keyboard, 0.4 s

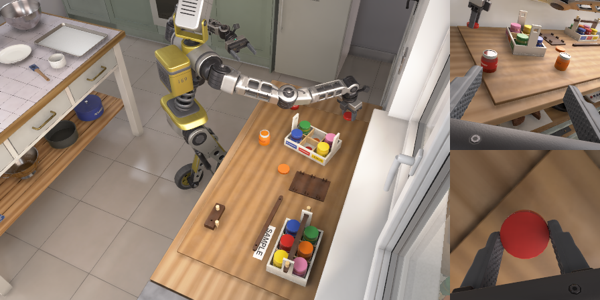R 539 1259 1356, 19 97 13, 55 0 -83, 50. L 63 1124 1683, 53 17 -83, -84 0 -54, 90. Base. Camera 1328, -3 74 67, 100 4 0

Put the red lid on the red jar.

R> a48 r56 w28 q41 x10
